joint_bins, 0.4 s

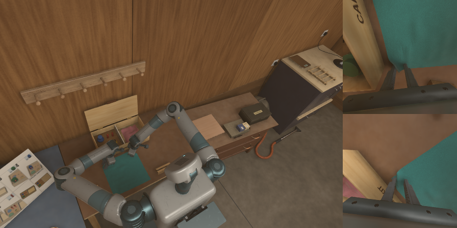R joints 96 6 -130 99 -103 52 55, 575 6 22, 18 0 -98, -70 71 -12, 28. L joints 76 34 -101 104 66 -88 -16, 577 226 22, 7 26 -96, -100 1 -7, 28. Torso joints 750. Base. Camera -151 355 1537, 47 -42 -77, -51 -85 14

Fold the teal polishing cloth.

131 138 138 127 135 136 109 57 134 130 131 123 134 126 118 56 128 128 128 128
